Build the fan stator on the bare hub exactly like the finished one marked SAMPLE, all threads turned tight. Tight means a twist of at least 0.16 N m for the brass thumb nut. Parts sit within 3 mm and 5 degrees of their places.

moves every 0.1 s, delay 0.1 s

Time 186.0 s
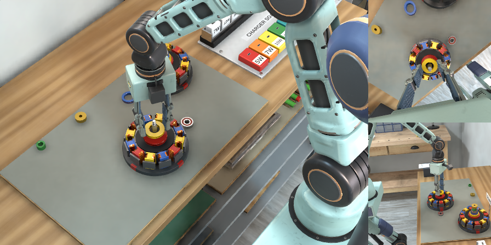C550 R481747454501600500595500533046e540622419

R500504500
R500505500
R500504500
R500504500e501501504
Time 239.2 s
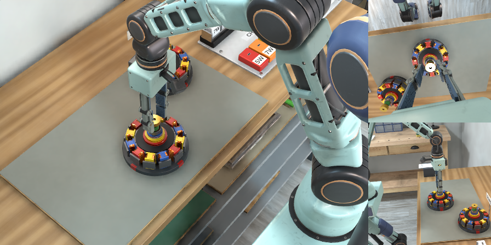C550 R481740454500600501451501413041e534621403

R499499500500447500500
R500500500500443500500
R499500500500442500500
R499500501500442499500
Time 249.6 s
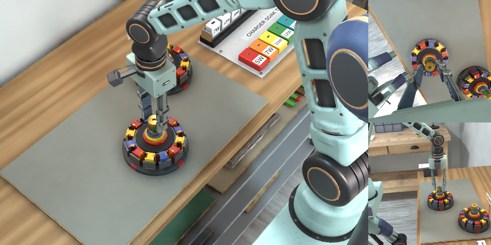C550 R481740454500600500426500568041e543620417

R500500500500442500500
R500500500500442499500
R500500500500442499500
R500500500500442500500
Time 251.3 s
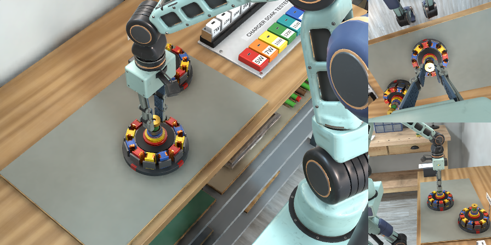C550 R481740454501600500433501426027e548622424

R500501500500546501500
R500501500500554501500
R500501500500555500500
R500501500500557500500
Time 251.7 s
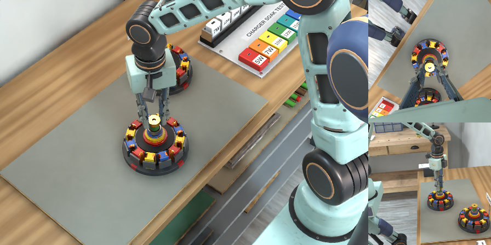C550 R481740454501600500401501485027e546621422

R500501500500557501500
R501501500500556501500
R501500500500556500500
R501500500500557500500
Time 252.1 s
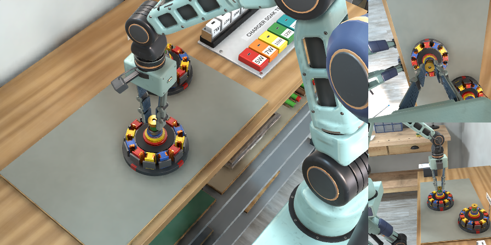C550 R481740454500600500423500564027e544620418

R502500500500556500500
R502500500500557500500
R502500500500557500500
R502500500500557500500
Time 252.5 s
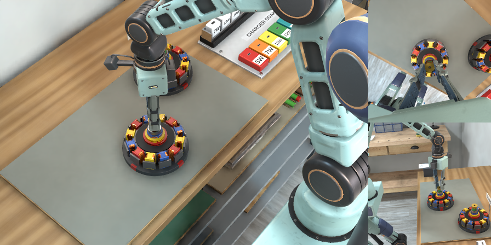C550 R481740454500600500496500600027e542620415

R502500500500557500500
R502500500500556500500
R502500500500555500500
R502500500500556500500
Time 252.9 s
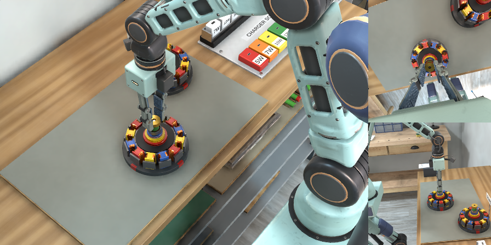C550 R481740454500600500572500569027e540620413

R501500500500557500500
R501500500500556500500
R501501500500557500500
R501501500500557500500
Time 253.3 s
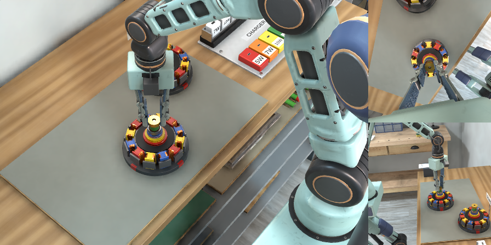C550 R481740454500600500600500491027e538620410

R501501500500556500500
R501501500500555500500
R501501500500556500500
R501501500500556500500
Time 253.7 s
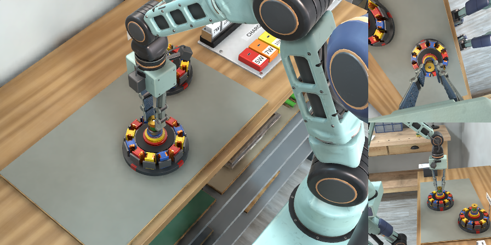C550 R481740454500600500560500420027e536620408

R501501500500556500500
R502501500500556500500
R502501500500553500500
R502501501500539500500
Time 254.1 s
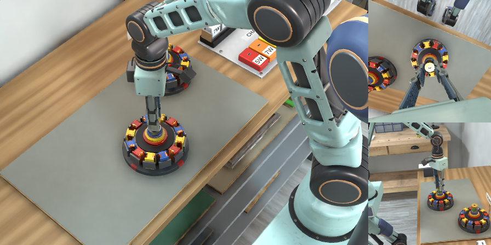C550 R481740454500600500482500402027e534621404

R502501501500523500500
R502501501501511500500
hold
R500500500500498500500
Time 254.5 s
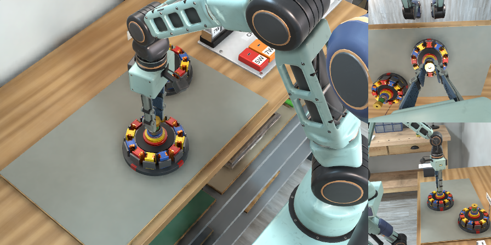C550 R481740454499600501454500411027e533621403

hold
hold
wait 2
R500500501500507500500
R500500501499513500500
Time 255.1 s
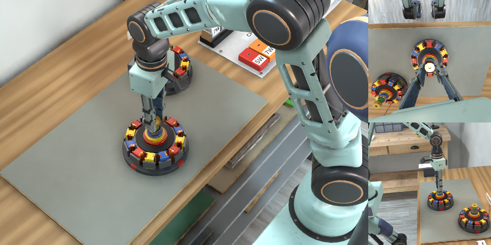C550 R481740454500600500456500410027e534621403

R500500501500512500500
hold
hold
R500500501500502500518
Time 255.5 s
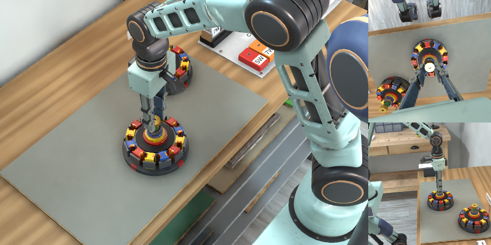C550 R481740454499600500446500416028e533621402

hold
R500500500
hold
R500499499
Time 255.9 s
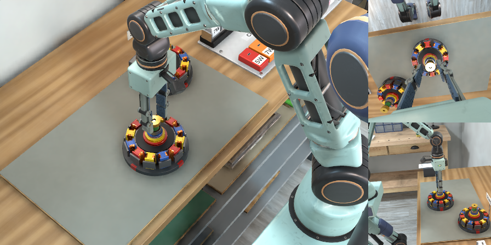C550 R481740454499600500444500417046e533621403

R500496500500500499500
R500491500499500499512
R500480500
R501469500500500500522
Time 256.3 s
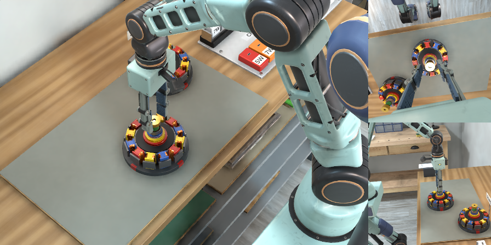C550 R481739454500600500444500417047e534621402

R503463498
R505461497500500499511
R508460495
R510462494500500500511e521493489
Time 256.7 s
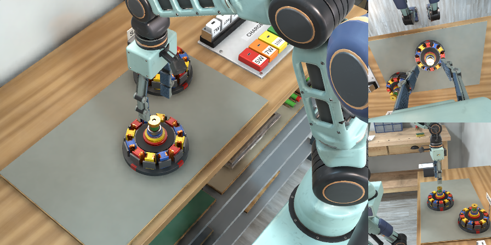C550 R482723453500600500444500417075e542617400

R510468493e516495487
R508475493e512497489
R506486496e507499493
R504495498e501500496
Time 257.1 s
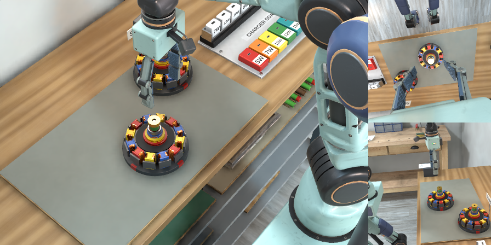C550 R486709450500600500444500417086e551615395

Re499500499
hold
hold
hold
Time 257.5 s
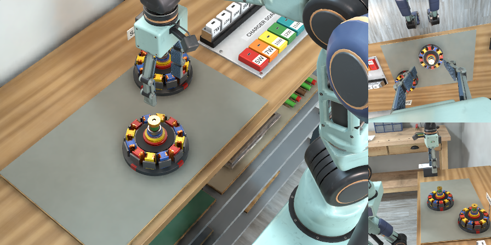C550 R487708450500600500444500417086e551615395

hold
hold
hold
hold
